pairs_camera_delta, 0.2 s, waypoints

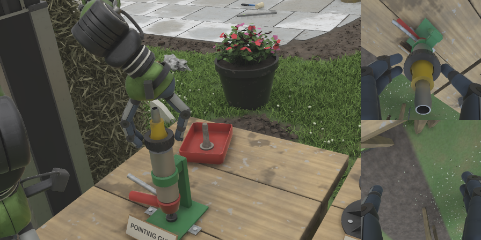R -197 202 539, 15 89 42, 60 25 -76, 126, tips 0 -75 146, 12 74 147, -12 74 147. L -45 31 814, 10 87 48, 100 -9 -3, 62, tips 0 41 145, 12 -38 146, -12 -38 146. Camera 640, -11 -87 -48

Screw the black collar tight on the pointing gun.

R: position x=+0 y=+0 z=+0 | L: position x=+1 y=-1 z=-2 rotation rx=-3.6 ry=-31.0 rz=-17.9 grip=-2 thumb thumb_x=+0 thumb_y=-3 thumb_z=+0 index index_x=+0 index_y=+1 index_z=+0 middle middle_x=+0 middle_y=+1 middle_z=+0
